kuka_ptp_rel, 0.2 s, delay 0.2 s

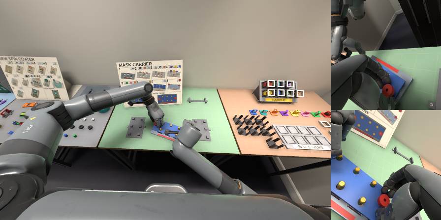R joints -1 25 -50 126 -19 -93 68, 418 -98 48, 0 0 -100, 96 -29 0, 32, tips 17 23 123, 26 72 125, 6 71 125, -13 40 61. L joints 57 46 -65 94 107 -76 -82, 481 69 48, 0 0 -100, 68 74 1, 29, tips 18 -25 123, 26 -71 125, 6 -70 124, -13 -41 58. Torso joints 721. Base. Camera 126 2 620, 62 2 -78, 3 -100 0

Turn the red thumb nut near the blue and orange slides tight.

R: PTP_REL {A1 0.17, A2 5.31, A3 0.56, A4 3.06, A5 5.73, A6 5.77, A7 -6.03}
R: GRIP(34.3)
R: SET_index({index_x -0.5, index_y -1.2, index_z 0.2})
L: PTP_REL {A1 -2.29, A2 3.69, A3 1.10, A4 4.67, A5 -1.34, A6 6.37, A7 8.58}
L: GRIP(32.8)
L: SET_ring({ring_x 0.1, ring_y -0.1, ring_z 3.1})
SET_torso({t1 -0.9})
